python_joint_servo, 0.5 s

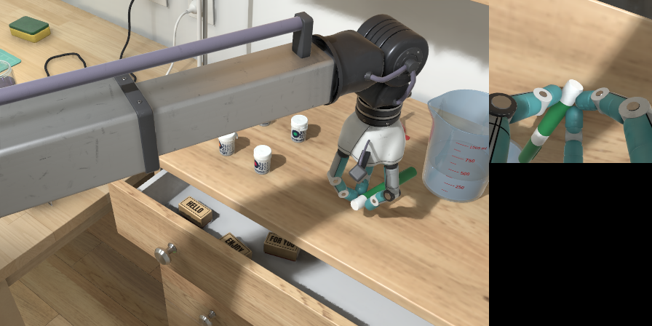R joints 70 198 198 -1 -90 -101, 340 -784 47, -1 0 -100, 85 52 -1, 13, tips 0 -18 146, 9 9 143, -8 9 143. Torso joints 693. Camera -252 -532 650, 75 -9 -66, -12 -99 1
arm.servo_j([1.214, 0.198, 0.198, -0.009, -1.575, -1.760])
arm.gripper.move(0.013)
arm.move_thumb(0.000, -0.018, 0.146)
arm.move_index(0.009, 0.009, 0.143)
arm.move_middle(-0.008, 0.009, 0.143)
torso.move(0.693)

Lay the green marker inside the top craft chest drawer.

arm.servo_j([1.231, 0.189, 0.189, 0.011, -1.576, -1.600])
arm.gripper.move(0.000)
arm.move_thumb(0.000, -0.008, 0.141)
arm.move_index(0.005, 0.002, 0.139)
arm.move_middle(-0.005, 0.002, 0.139)
